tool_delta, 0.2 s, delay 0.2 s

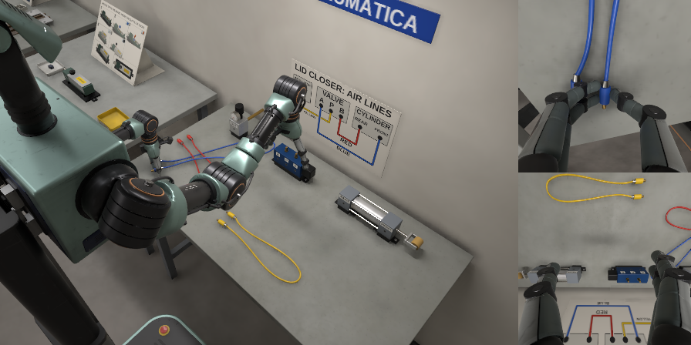R 77 872 897, 0 100 0, -75 0 67, 126, tips 0 -75 146, 12 74 147, -12 74 147. L -413 1156 1117, 0 100 0, 40 0 -92, 12, tips 0 15 145, 12 -14 147, -12 -14 147. Base. Camera 1173, -1 73 68, 100 1 0

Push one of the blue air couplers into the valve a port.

R500500500 L499500495504504501488t500470483i500523488m500522489
